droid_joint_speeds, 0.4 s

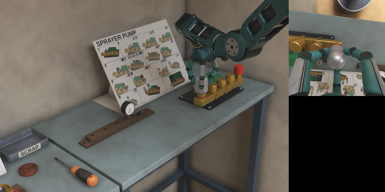R joints 9 34 64 -40 -103 -86, 537 -141 114, 1 1 -100, 34 94 1, 41, tips 0 -30 151, 24 14 151, -25 15 152. Torso joints 811. Base. Camera -317 897 707, 68 -59 -44, -67 -74 -3

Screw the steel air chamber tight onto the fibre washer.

[-0.01, -0.25, 0.45, 0.01, 0.48, -0.91, 0.68, 0.000, -0.015, 0.003, 0.017, 0.010, 0.003, -0.018, 0.012, 0.003, 0.000, 0.000, 0.000, 0.000]
